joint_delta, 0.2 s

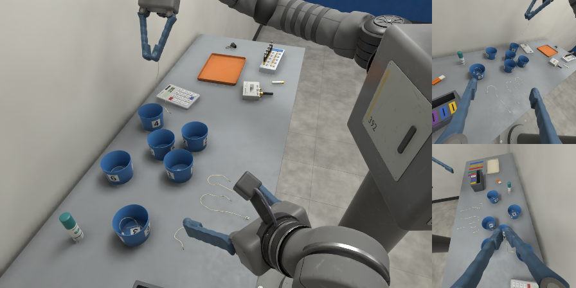R joints 82 52 -54 77 -108 112 -81, 617 -291 303, 18 61 -77, 96 -29 -1, 4. L joints 33 60 -16 140 -117 79 -14, 432 142 242, 42 -70 -57, -83 -55 6, 124. Camera 448 427 678, 0 -71 -70, -100 1 0

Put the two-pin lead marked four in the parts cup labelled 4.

R519470494410462466530496 L500500500500501500499500
